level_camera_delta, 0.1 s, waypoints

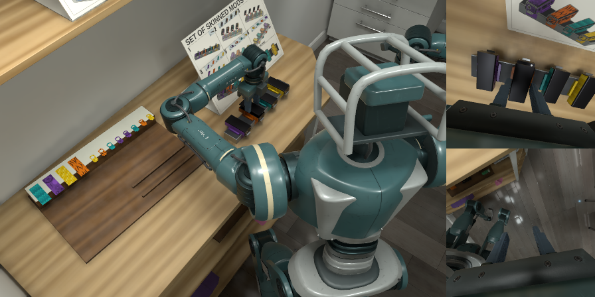R 482 872 834, 0 100 0, 76 -1 65, 50. L 69 996 930, -1 100 0, 62 0 78, 37. Base. Camera 1876, -2 80 60, 100 3 0

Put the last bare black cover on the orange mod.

R500500500 L500502501500500500497 B500500500
